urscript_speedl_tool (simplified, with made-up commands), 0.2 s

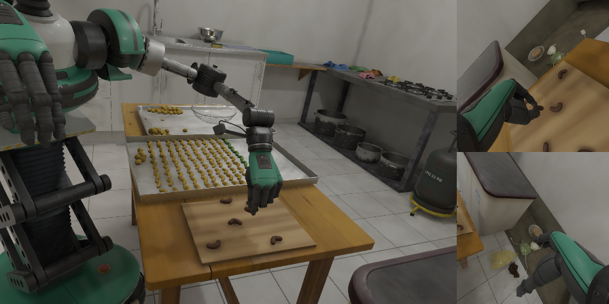R -231 152 372, 0 100 0, 77 0 -64, 96, tips 15 -12 123, 21 106 124, 4 106 125, -13 107 122, -28 104 102. L 116 424 626, 1 100 1, -23 -1 97, 0, tips 15 -38 125, 16 -58 126, 7 -44 68, -10 -41 61, -22 -40 55. Base. Camera 490, 5 41 91, 99 -13 0

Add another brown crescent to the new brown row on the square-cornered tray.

right: speedl(in_tool([0.000, 0.000, 0.000, 0.00, 0.00, 0.00]), a=5)
right: rq_move(0)
right: set_thumb([0.000, 0.000, 0.000])
right: set_index([0.000, 0.000, 0.000])
right: set_middle([0.000, 0.000, 0.000])
right: set_ring([0.000, 0.000, 0.000])
right: set_little([0.000, 0.000, 0.000])
left: speedl(in_tool([-0.057, 0.142, -0.002, 0.00, 0.00, -0.71]), a=5)
left: rq_move(255)
left: set_thumb([0.000, 0.000, 0.000])
left: set_index([0.000, 0.000, 0.000])
left: set_middle([0.000, 0.000, 0.000])
left: set_ring([0.000, 0.000, 0.000])
left: set_little([0.000, 0.000, 0.000])
set_base([0.000, 0.000, 0.00])
